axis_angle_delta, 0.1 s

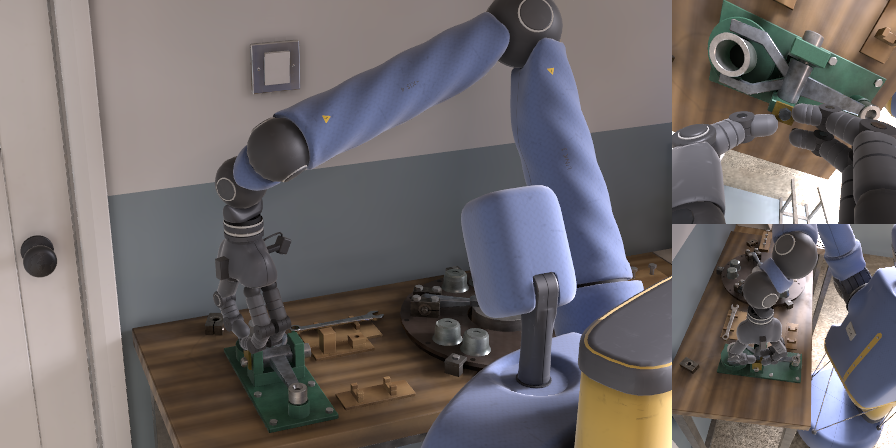R 551 43 82, 0 0 -100, -100 9 0, 13, tips 0 -18 159, 15 17 160, -15 17 160. Camera -588 951 877, 67 -64 -38, -70 -72 -1

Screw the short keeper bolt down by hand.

position: -0.3 0.0 0.0; rotation: 0.00 0.00 1.00 24.0; gripper: 1.3; thumb: 0.0 0.0 0.0; index: 0.0 0.0 0.0; middle: 0.0 -0.1 -0.1
